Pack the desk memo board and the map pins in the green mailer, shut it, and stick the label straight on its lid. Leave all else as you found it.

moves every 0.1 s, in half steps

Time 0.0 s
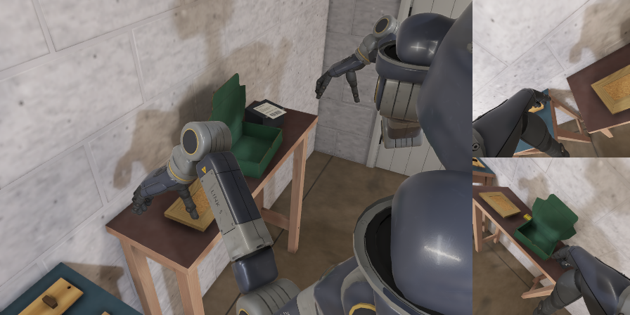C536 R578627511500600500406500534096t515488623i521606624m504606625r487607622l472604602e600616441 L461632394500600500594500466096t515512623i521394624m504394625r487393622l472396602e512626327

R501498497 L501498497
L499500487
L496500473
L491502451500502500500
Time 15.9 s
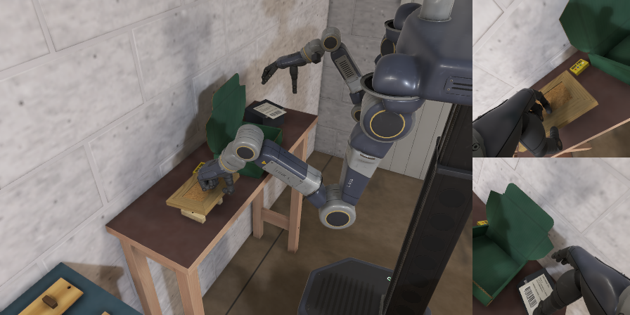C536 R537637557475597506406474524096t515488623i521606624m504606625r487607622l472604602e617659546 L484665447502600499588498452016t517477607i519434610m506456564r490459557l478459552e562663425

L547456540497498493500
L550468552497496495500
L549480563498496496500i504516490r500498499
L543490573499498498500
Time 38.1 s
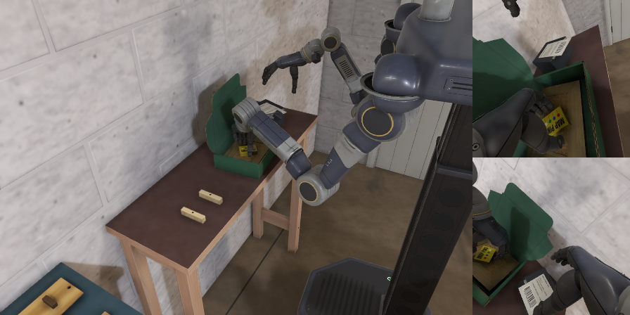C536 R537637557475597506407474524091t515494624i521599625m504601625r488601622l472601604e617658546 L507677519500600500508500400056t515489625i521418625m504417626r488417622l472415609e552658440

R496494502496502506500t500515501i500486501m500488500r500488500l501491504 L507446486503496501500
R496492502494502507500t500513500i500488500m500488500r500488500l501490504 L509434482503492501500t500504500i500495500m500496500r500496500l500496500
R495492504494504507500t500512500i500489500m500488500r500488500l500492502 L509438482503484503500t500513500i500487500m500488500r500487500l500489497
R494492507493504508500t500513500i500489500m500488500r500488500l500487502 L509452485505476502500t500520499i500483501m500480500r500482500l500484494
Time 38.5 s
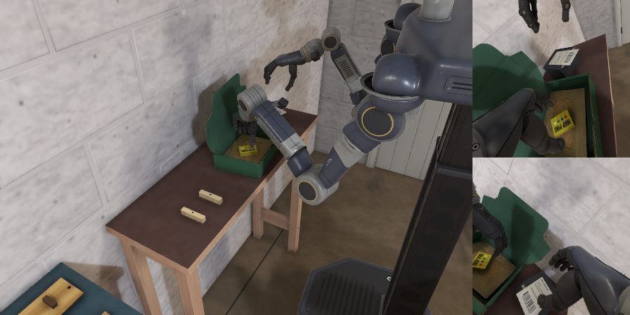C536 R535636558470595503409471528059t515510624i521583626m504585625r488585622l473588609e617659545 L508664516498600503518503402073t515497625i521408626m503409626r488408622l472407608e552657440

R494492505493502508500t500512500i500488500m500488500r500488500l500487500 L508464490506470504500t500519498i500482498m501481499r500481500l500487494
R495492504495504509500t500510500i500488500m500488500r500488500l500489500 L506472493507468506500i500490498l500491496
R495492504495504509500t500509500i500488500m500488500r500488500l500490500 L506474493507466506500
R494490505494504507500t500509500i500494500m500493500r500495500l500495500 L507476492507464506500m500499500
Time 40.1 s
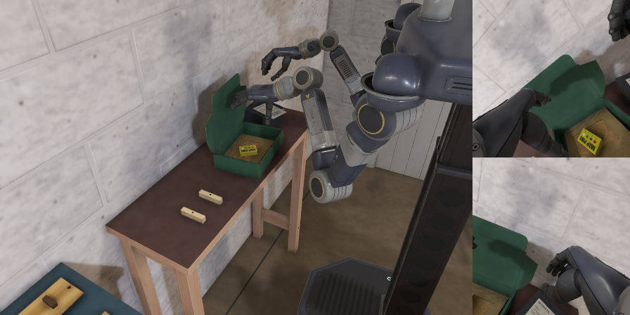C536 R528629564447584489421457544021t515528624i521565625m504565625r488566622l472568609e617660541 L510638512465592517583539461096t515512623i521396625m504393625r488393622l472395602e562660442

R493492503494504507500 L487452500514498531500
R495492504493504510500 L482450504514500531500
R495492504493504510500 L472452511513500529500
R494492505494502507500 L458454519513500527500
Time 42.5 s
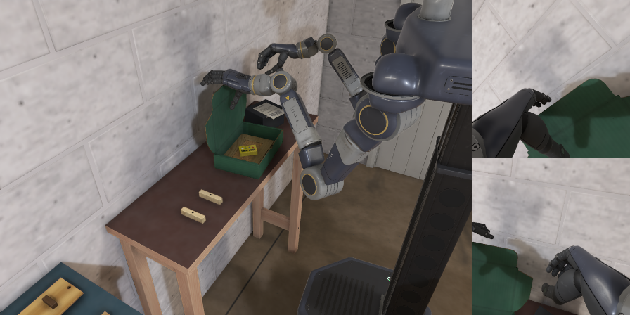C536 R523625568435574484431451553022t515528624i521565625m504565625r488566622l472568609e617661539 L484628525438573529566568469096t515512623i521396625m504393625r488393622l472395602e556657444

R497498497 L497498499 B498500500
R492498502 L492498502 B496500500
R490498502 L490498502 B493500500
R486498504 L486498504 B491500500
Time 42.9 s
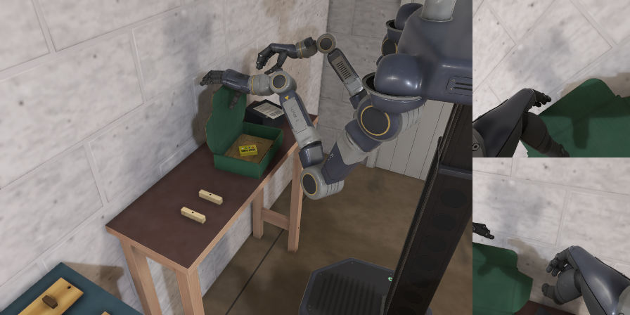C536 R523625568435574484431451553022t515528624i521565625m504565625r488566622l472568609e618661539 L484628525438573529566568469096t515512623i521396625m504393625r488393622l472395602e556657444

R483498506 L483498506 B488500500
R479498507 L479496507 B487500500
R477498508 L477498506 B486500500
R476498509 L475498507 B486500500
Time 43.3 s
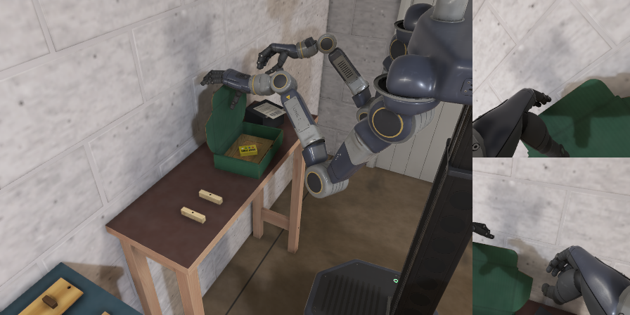C536 R523625568435574484431451553022t515528624i521565625m504565625r488566622l472568609e621659540 L484627525438573529566568469096t515512623i521396625m504393625r488393622l472395602e559655444

R473498508 L474500510 B486500500
R476498509 L476498509 B486500500
R477500508 L477498508 B487500500
R481498507 L481498507 B488500500
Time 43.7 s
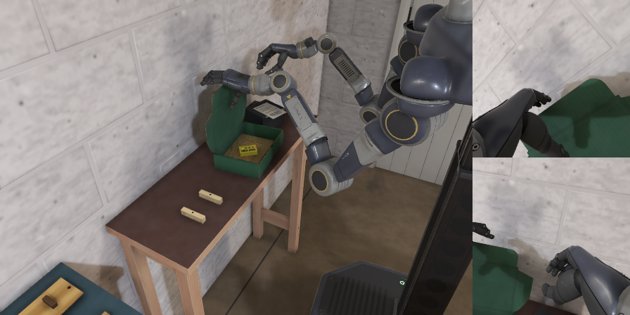C536 R523626568435574484431451553022t515528624i521565625m504565625r488566622l472568609e624657541 L484628525438573529566568469096t515512623i521396625m504393625r488393622l472395602e562653443

R485498505 L483498506 B490500500
R486498504 L486500504 B492500500
R490498502 L491498500 B494500500
R496500500 L495500498
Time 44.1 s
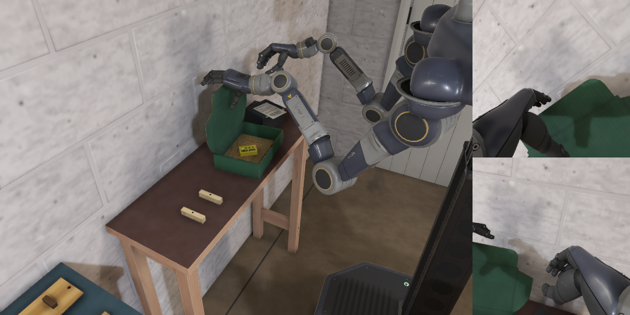C536 R523625568435574484431451553022t515528624i521565625m504565625r488566622l472568609e625656541 L485628525438573529566568469096t515512623i521396625m504393625r488393622l472395602e564651443

hold
hold
hold
hold
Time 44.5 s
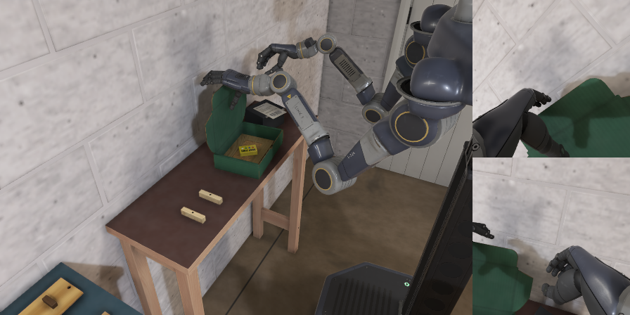C536 R523626568435574484431451553022t515528624i521565625m504565625r488566622l472568609e625656541 L484628525438573529566568469096t515512623i521396625m504393625r488393622l472395602e564651443

R503496497
hold
hold
hold
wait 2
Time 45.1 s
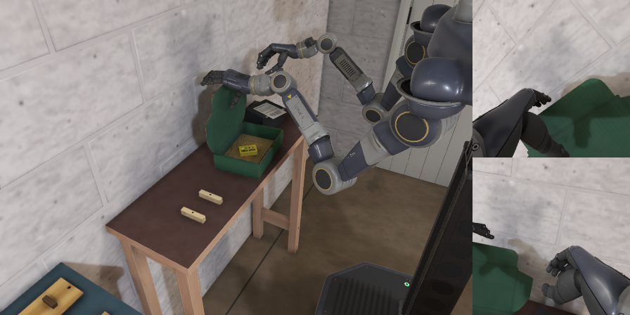C536 R523625568435574484431451553022t515528624i521565625m504565625r488566622l472568609e625656541 L484628525438573529566568469096t515512623i521396625m504393625r488393622l472395602e564651443

hold
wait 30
L497506499499500498500
L492514502498500496500
L486522504498500496500
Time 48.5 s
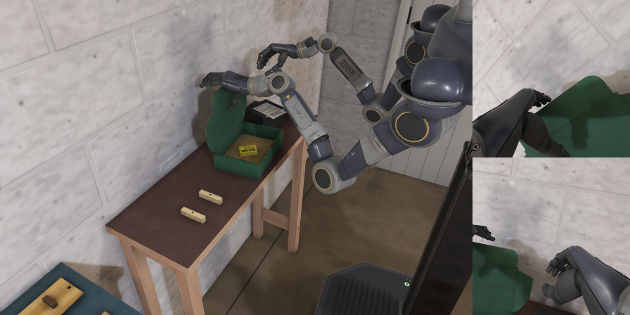C536 R523625568435574484431451553022t515528624i521565625m504565625r488566622l472568609e625656541 L483630526440574528567567469096t515512623i521396625m504393625r488393622l472395602e564651443

L485530507498500496500
L487532506
L490528502502500504500
L491522500504500509500
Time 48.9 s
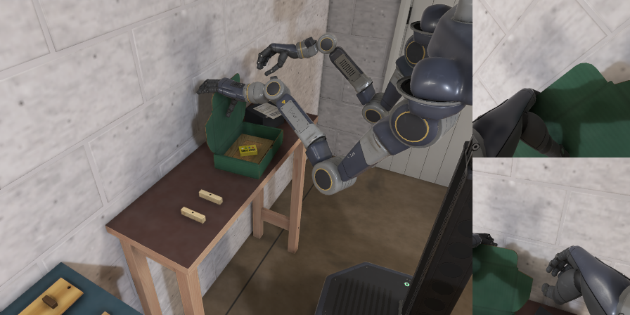C536 R523625568435574484431451553022t515528624i521565625m504565625r488566622l472568609e625656541 L480636527439573529566568469096t515513623i521396625m504393625r488393622l472395602e564651443

L493518499506500513500
L493518499509500514500
L491520500510500517500
L493526499511500519500t501497501
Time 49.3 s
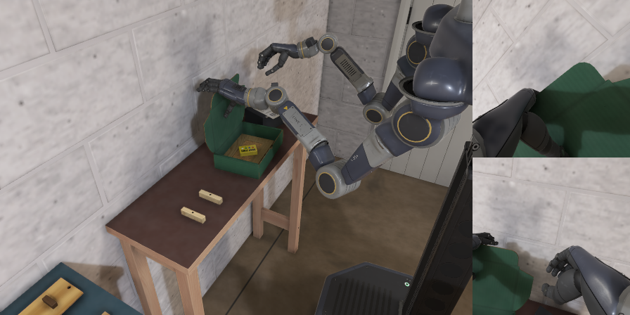C536 R524625567435574484431451553022t515528624i521565625m504565625r488566622l472568609e625656541 L479635528430564533557577472096t515515622i521396625m504393625r488393622l472394601e565653441

L500532496511498519500l500501501
L509542491511498519500t501496501
L513550490512498516500l500503502
L515546491511500515500l501504502
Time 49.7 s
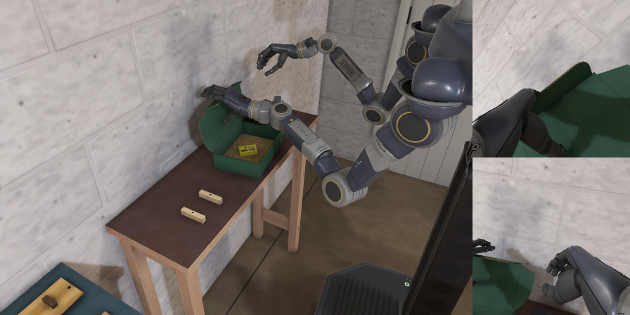C536 R523626568435574484431451553022t515528624i521565625m504565625r488566622l472568609e625656541 L481642527423553535548585477096t516511623i521396625m504393625r488393622l472395602e569657436

L515536491511500515500t500501500
L512522492510500511500
L506506495
L502484495500500496500
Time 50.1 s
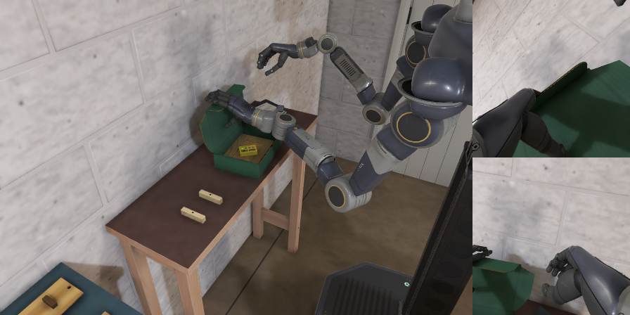C536 R523625568435574484431451553022t515528624i521565625m504565625r488566622l472568609e625656541 L483644526420547537543588480096t515512623i521395624m504393625r488393622l472397603e571659433

L504458494496500486500
L514440487494500483500
L521436475493500481500t500492501i500504500m500505500r500505500l499500500
L522448452491500480500t500484501i500512500m500513500r500512500l499499500
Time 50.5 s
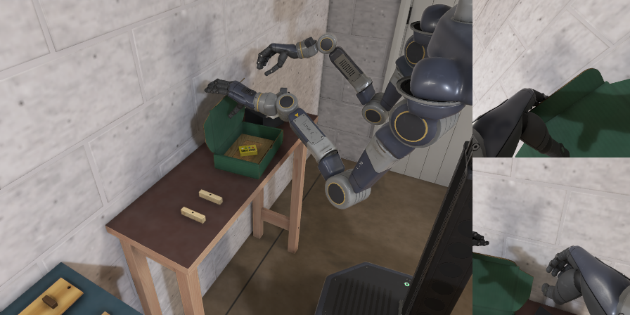C536 R523625568435574484431451553022t515528624i521565625m504565625r488566622l472568609e625656541 L486633522427560534554580475094t516507624i521400626m504397625r488396622l472397603e572658436

L519466432491502480500t499485501i500510500m500513500l500498499
L511488414492502482500t499488500i500508499m500512500r500510499
L503502402492500482500t500488500i500509499m500512500r500511500
R495498494 L498504404495500480500t500487500i500511500m500512500r500511500
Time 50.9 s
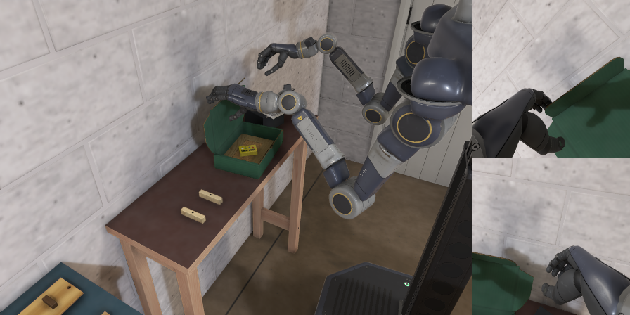C536 R523625567435574484431451553022t515528624i521565625m504565625r488566622l472568609e625656541 L488631502437572530565570470061t515489624i521414625m504414625r488411622l473398603e573660429

R487498491 L493500417500502480500t500486500i500512500m500512500r500512500l499498499
R477498489 L486494445508504479500t500489500i500512500m500512500r500512500
R469498486 L478488473519506478500t500491500i500512500m500512500r500512500
R463500482 L471484489525508477500t500492500i500512500m500511500r500512500
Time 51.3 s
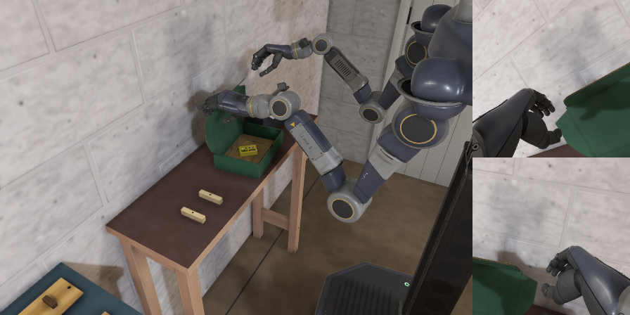C536 R517625565435574484431451553022t515528624i521565625m504565625r488566622l472568609e623655542 L484630493451578539575560473032t515476625i521429625m504429625r488426622l472396602e571660427

R460500481 L467484500527508477500t500496499i500503500m500501500
R463498482 L468482502527506477500t500500499i500503500m500502500r500503500l500502501
R468498484 L472482502526506479500t500497499i500503499r500503500l500509505
R476498487 L478486501521506484500t501487497i500509498m500506499l501516506
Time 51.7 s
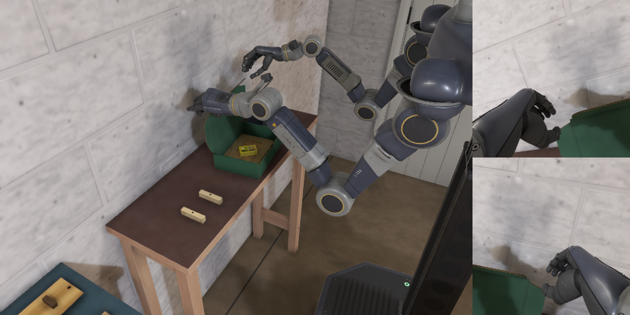C536 R509625562435574484431451553022t515528624i521565625m504565625r488566622l472568609e618653543 L477626494467576556583551479023t515472624i520435625m504433625r488433622l472402605e564657429

R485498491 L485490500515504489500t500499501i500501500m500503500l500502501
R495498494 L494494501508502494500t500499500i500502500m500502500l500502501
Lt501491497i500506499m500504499l500508501
R502498499 Lt500503501i500498501m500499501l500523503
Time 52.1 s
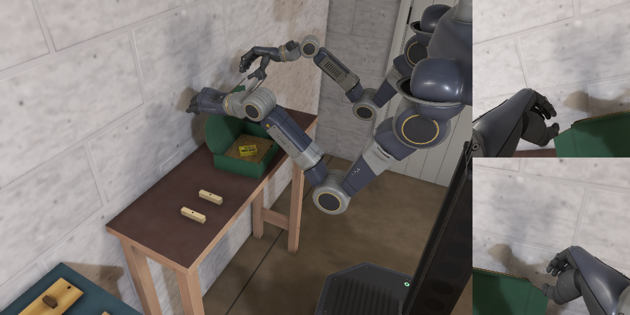C536 R507625561435574484431451553022t515528624i521565625m504565625r488566622l472568609e616653543 L476625495471574561585549481009t516463622i521440624m504437624r488434622l472413609e561655430

R502498499 Lm500498501l501521502
Ll500512501
Ll500507499
R501504497 L501504502l500504499
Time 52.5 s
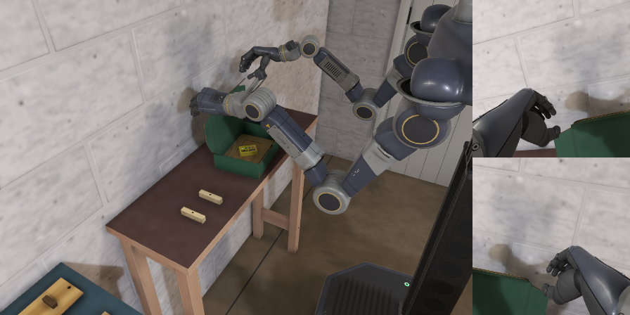C536 R507625561435574484431451553022t515528624i521565625m504565625r488566622l472568609e616653543 L476625495471574561585549481022t515471625i521435626m504434626r488434622l472431609e561655430

R497512493 L501514506
R490526489 L501528513
R484540485 L501540517
R486548484498502501500 L502546519502498499500
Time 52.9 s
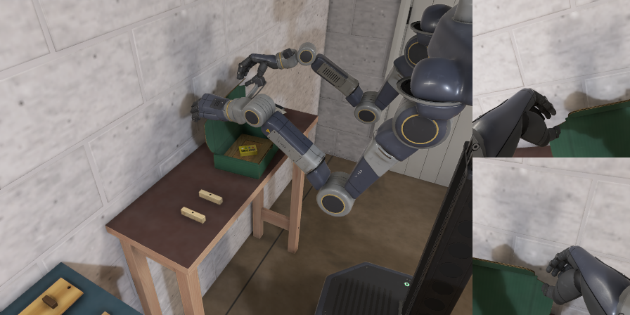C536 R504633559435574484431451553022t515528624i521565625m504565625r488566622l472568609e617654540 L476633498471574561585549481022t515471625i521435626m504434626r488434622l473432609e564657429

R489548485497504499500 L504548518501496497500
R493540485495508498500t500505500i500495500m500495500r500495500l500495500 L506540513502492495500t500495500i500506500m500506500r500505500l500505500
R498530490490512498500 L505530506507488490500
R501520493485518496500t500505500i500495500m500495500r500494500l500494500 L504520500509482485500t500495500i500507500m500506500r500505500l500505500
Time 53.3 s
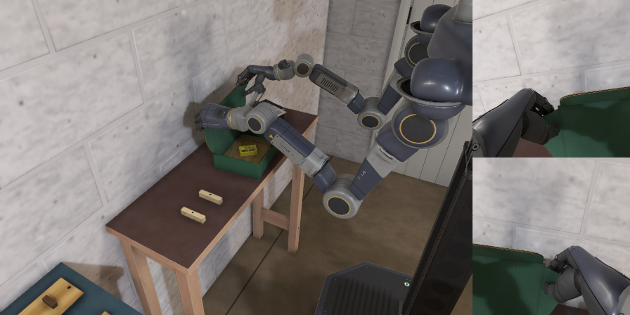C536 R503641557435574484435456561014t515532624i521561626m504561625r488562622l472564609e618657535 L476641501471574561589544489012t515467625i521440626m504439626r488439622l473436609e568659429

R503510497480524494500t500505500i500495500m500496500r500495500l500496500 L504512498509476482500t500497499i500503499m500502499r500504500l500504500
R505504496478526495500t500507498i500496499m500499500 L506506499510474480500t501489497i500507498m500504499
R505502497478526495500t501516494i500491497m500496498 L505502497510474478500t500497499i500502499m500502499
R505502497475528494500t501515494m500496498r500497499l500495500 L505502497510474478500t501492498i500505499m500503499r500502499l500507500
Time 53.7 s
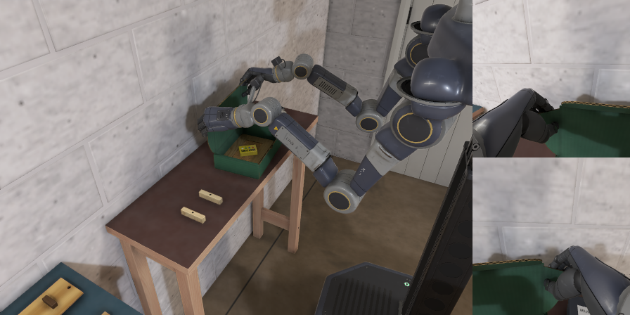C536 R503642556435574484447471580002t515539623i521554624m504557624r487560623l472560609e615658531 L477642501471574561595529510004t515463624i521445625m504443625r488440622l472440609e570658433

R505502497475528494500 L504502498511472477500t501487495i500507498m500503499r500504499
R505502497477528493500t502513495i499496498r500495498 L506502499511472477500t502486495
R505502497477528493500e475488503 L506502499510472478500t502489496i500504499m500503499r500504499
R503502497475528494500i499497499 L506504499510472478500t502491497i500501499m500502499
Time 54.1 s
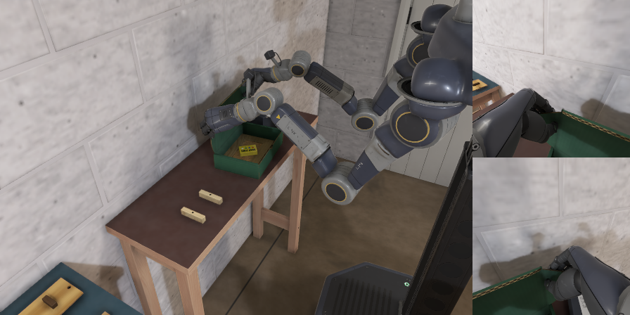C536 R504642555435574485465488593001t514539623i520552623m504557624r487561622l472556609e610656531 L478642500470574560594511532001t514462623i521449624m504444625r488439622l472446609e569656439

R503504497475528494500i500498500r501495498 L504504500511472477500t502494498i500499500r500504499
R505504496475526494500t503513496i500499500m500498500r501496499 L505504502513474476500t502496499i500498501m500501500r500503499
R504504494474526492500t503512496m500499500r501497499 L507504501511474477500t502496499m500500501
R501504493472528493500t503510497i500501500r500498499 L508506503511472477500t503496499m500499501r500503499
